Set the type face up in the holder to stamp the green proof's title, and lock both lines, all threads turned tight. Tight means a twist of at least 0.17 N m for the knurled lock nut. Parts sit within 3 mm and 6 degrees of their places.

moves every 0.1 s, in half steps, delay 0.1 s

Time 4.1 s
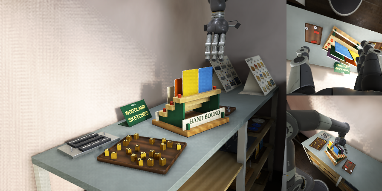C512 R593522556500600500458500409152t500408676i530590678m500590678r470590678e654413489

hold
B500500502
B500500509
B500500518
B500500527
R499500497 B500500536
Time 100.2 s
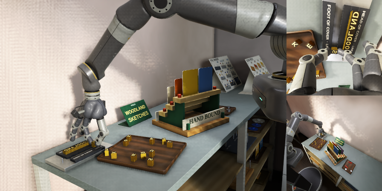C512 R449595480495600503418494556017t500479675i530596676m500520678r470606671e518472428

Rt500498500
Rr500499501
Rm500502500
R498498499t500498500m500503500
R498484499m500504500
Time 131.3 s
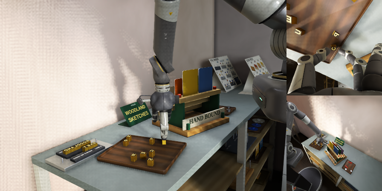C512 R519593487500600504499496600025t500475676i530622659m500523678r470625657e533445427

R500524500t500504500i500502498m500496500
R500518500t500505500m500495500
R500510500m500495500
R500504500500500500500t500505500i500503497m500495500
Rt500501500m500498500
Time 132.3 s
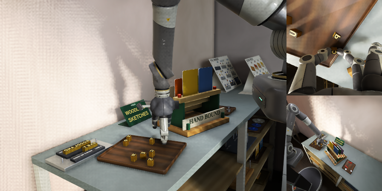C512 R519596487500600504499496600014t500480675i530611668m500518678r470617663e532447429

R496454499500498500500i500499501r500492506
R486448496500496500500i500501499r500492505
R462460489503488499500r500492505
R433478482503478499500i500501499r500492505
R404492475504468501500i500497502r500492505
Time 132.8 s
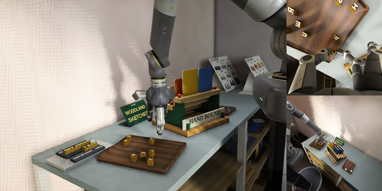C512 R513586485499600505492495600014t500480675i530608670m500518678r470606670e536441423

R384498472504464501500i500495503r500492504
R379500469506462502500
R377500469508460503500e474538471
R377500469505460503500i500498501r500497501e473540475
R378500468505460503500e474540488
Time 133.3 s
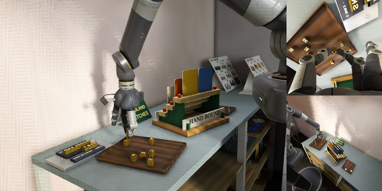C512 R480585478496600509458490590014t500480675i530603673m500518678r470597675e530449415

R378500470507460504500i500498501r500498501e476540496
R380500471506460506500e476542501
R387502471503462507500
R399506475503468507500i500498501
R427510483501476506500
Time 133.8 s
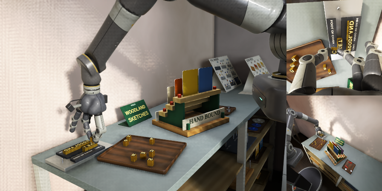C512 R445586469489599511427485566014t500480675i530601674m500518678r470595676e521464414

R458514491502486504500
R482512498501494503500
R496510499
R499506502i500498501
R499504502501500503500
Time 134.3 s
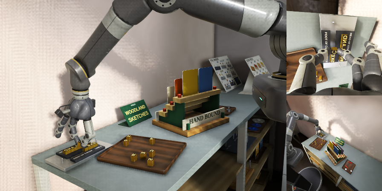C512 R439589467487599510422483561014t500480675i530600675m500518678r470595676e519469416

hold
hold
hold
R502506501
R502512501502498501500
R502514501
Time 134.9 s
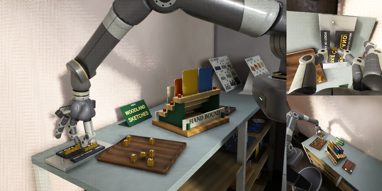C512 R439590467486598511422482561014t500480675i530598675m500518678r470595676e519469416

R500514500
R502514501
R502510501
R503506499
R503504499497500498500
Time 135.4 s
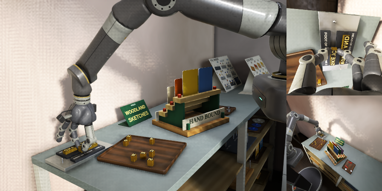C512 R439594468486598511422482560014t500480675i530598675m500518678r470595676e519471416

R499502502493500493500
R497504505490500486500t500506498m500489496
R497504508490500486500t500502499m500496499
R497502508492500490500t500499500m500501500
R498500506496500495500t500498500m500502500
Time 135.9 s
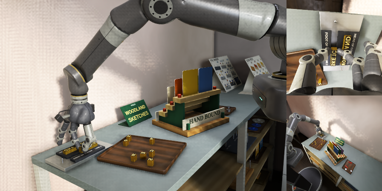C512 R439594468493600505421492561015t500480675i530598675m500518678r470595676e517475421

Rt500498500m500503500
hold
hold
Rm500504501
hold
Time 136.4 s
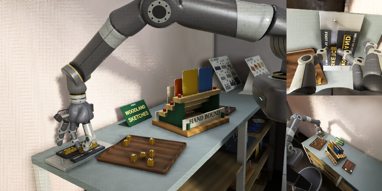C512 R439594469496600503421495561018t500476676i530598675m500518677r470595676e516477423

hold
Rm500505501
Rt500501500
R500496500t500499500m500507501
R499482502m500508502
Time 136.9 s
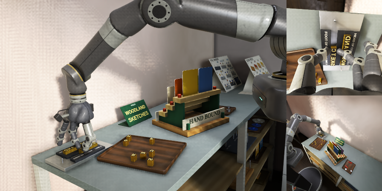C512 R439594469496600503421495561018t500477676i530598675m500519677r470595676e516477423

R502470504498498499500
R510464507498490499500i500506497m500502500r500507497
R524468514500474500500t500499500i500515491m500498499r500517491
R548480532500448500500i500515490r500519489
R569492548499428497500i500513491r500516489e526448544
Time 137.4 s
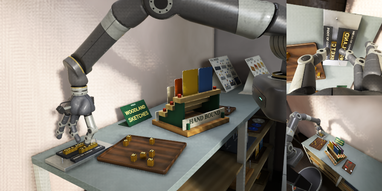C512 R441587470495600503415495553026t500476676i530604672m500525678r470602673e519470424

R578498556499416497500t500499500i500513490m500499500r500513490e530448556
R582500557501410498500i500511491r500511492e535448566
R584500558500410500500e539452571
R584500558499410497500r500504497
R581502558499410497500
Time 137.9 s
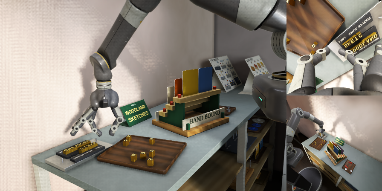C512 R463586485495600499403495476025t500475676i530623658m500523678r470624658e528455440

R579506554501414498500i500501499
R562512543501432498500
R541518529501456498500
R520522513498478499500
R507518504
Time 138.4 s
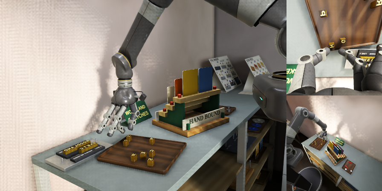C512 R482589498498600497443496418025t500475676i530624657m500523678r470625657e538450458

R500510500500500500500
R500504500
hold
R500502500
hold
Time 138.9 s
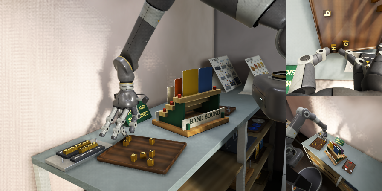C512 R482592498498600497444496417025t500475676i530624657m500523678r470625657e538451459

hold
R500506500500496500500
R502514501500494500500
R502522501
R500524500t500504500m500496500
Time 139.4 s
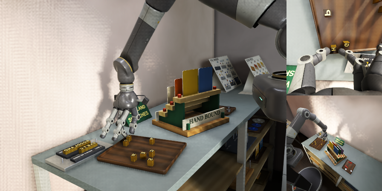C512 R482593498498600497446496416025t500475676i530624657m500523678r470625657e537452459

R498518499t500505500
R500510500m500495500
Rt500505500m500495500
Rt500505500m500500501
Rt500503499i500499501m500495498r500499500
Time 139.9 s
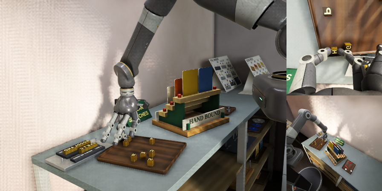C512 R482597498498600497446496416017t500479676i530624657m500519678r470625657e536455461

Rt500505498i500495504m500489496r500496503
R498498499t500508496i500493506m500484493r500493506
R498486499i500492506r500492506
R500472500t500510496i500492506m500485494r500492506
R498456499500502500500i500492506r500492506
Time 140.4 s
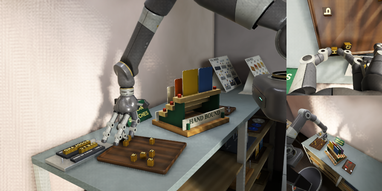C512 R482596498498600497446496416014t500480675i530618662m500518677r470618662e536454460

R492446495500508500500i500492505r500492505
R474458481498528499500i500492505r500492505
R455476466497550501500i500492505r500492505e481500456
R435492450495570504500i500492504r500492505e467512445
R421498441496584507500i500492504r500492505
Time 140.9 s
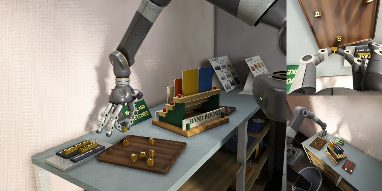C512 R476586494497600496429495430014t500480675i530606670m500518677r470606670e537449453

R416500438497590508500i500493504r500492504
R416500438498590506500
R421500438500588507500i500495503
R424500441502584508500m500486495r500497501
R426500444502580508500
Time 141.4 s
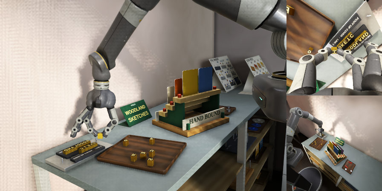C512 R454586478489599500401489506014t500480675i530597675m500518677r470596676e526456433

R428504446502578508500
R442510457503562507500
R462514470502540504500
R483514486501520503500e490530475
R496512499
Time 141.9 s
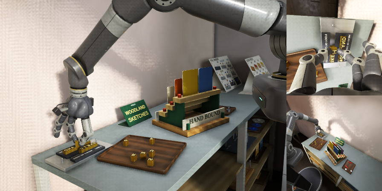C512 R437588465487599511425483564014t500480675i530595676m500518678r470594676e519470413

R500508500
R500502500500500500500
hold
R500500500
hold
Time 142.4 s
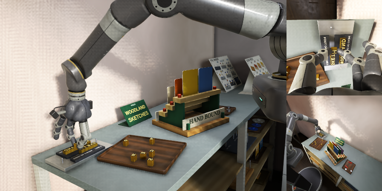C512 R436589465487599511426483565014t500480675i530595676m500518678r470594676e519471413

hold
R503506499503502502500
R507512497504502505500
R507514497
R503514502
R501514503
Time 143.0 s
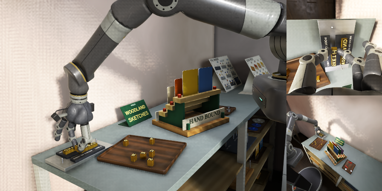C512 R437592464485598513427480565014t500480675i530595676m500518678r470594676e519471412

R500510500
R503506499499500497500
R504504501498500496500
R499504504493500493500
R498504506489500488500t500507498m500489496
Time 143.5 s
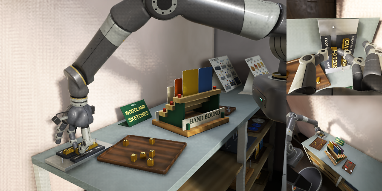C512 R438594464486598512427482566014t500480675i530595676m500518678r470594676e518473412

R497502508490500486500t500502500m500496499
R498500506493500488500t500499500m500501500
R498500503496500495500t500498500m500502500
R499500502498500499500t500498500
hold
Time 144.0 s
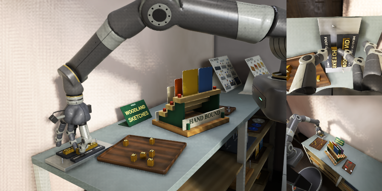C512 R437594466496600504426494567017t500479676i530595676m500519678r470594676e516479419

hold
Rt500500499m500502500
R500496500t500498499m500504500
R500484500
R503470499
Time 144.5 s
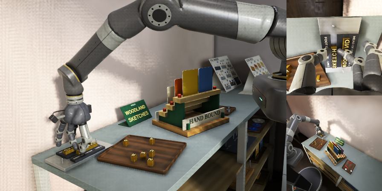C512 R437594466496600504426494567020t500478675i530595676m500521677r470594676e516479419

R514464497500498500500t500499500i500514493r500514493
R530466494500494500500t500499501i500517491r500520489
R562478490498488499500t500499501i500520487r500522487
R593492487498484499500i500515490r500516489
R615498482499480497500i500513490r500511491
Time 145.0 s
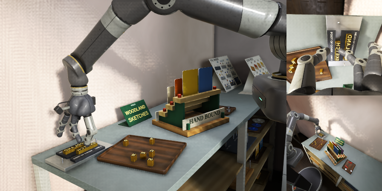C512 R447586464495600503421494562025t500475676i530613666m500523678r470615665e522462416

R626498480499478497500i500509493r500507494e547420487
R629500479499476497500e549424494
R627502481499476497500e549430506
R623504480498478496500r500501499e546440514
R611508484498482496500
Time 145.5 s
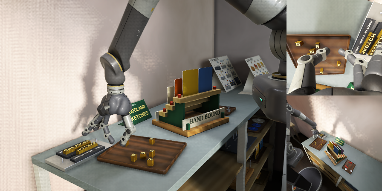C512 R478586459495600502411494545025t500475676i530624657m500523678r470624657e534444415

R579516490499486497500
R548520493499492497500
R521520497
R506516499499500497500
R500510500
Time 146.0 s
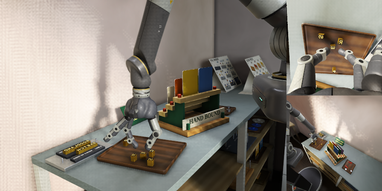C512 R497591456496600501406496534025t500475676i530624657m500523678r470624657e539438420

R500504500
hold
hold
R501506498
R503514499
R503522499
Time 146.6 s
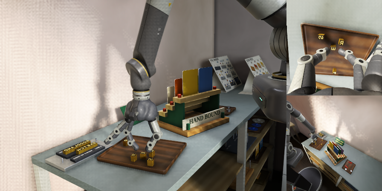C512 R498592456497600501406497534025t500475676i530624657m500523678r470624657e538439420

R500526500t500504500m500497500
R500520500t500505500m500496500
R500510500t500505500
Rt500505500m500496500
Rt500501500m500496500
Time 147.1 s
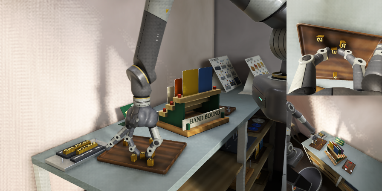C512 R498597456497600501406497534018t500479676i530624657m500520678r470624657e535442422

Rt500502499m500498499
Rt500505498i500498502m500493497r500496504
R500498500t500509496i500493506m500488495r500493506
R500486500t500510496i500491507m500487495r500493506
R500472500i500491507m500487495r500492506
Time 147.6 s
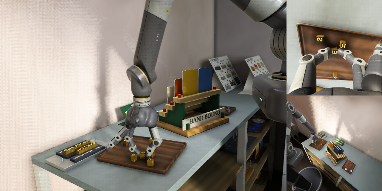C512 R498596456497600501406497534015t500481675i530619662m500519677r470619662e536441422

R496456499i500492506r500492506
R488448500500502500500i500492505r500492506
R466460504502506501500i500492505r500492505
R438476507502508504500i500492505r500492505
R409490507502512504500i500492505r500493504
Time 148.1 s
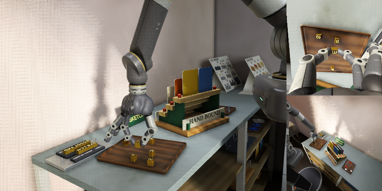C512 R490586457495600502408495538014t500481675i530607670m500519677r470607670e539438417

R389498508503516507500i500492504r500492504e460548474
R381500510504516508500e454558475
R378500511504516508500i500496502r500494503e454562482
R378500511503518509500i500496502r500494503e456566488
R381502510503518509500
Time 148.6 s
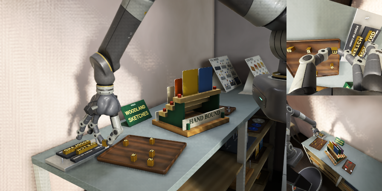C512 R461585459491599506414489550014t500481675i530598675m500519677r470599675e529450412

R389502508504516508500
R404506508504514508500
R431512507503508507500
R460514507501504506500
R483512503
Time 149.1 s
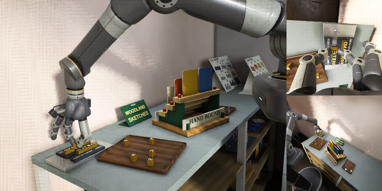C512 R436587461488599510422484560014t500481675i530595676m500519677r470595676e519469412

R496510502
hold
R500502500
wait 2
R502500501
hold
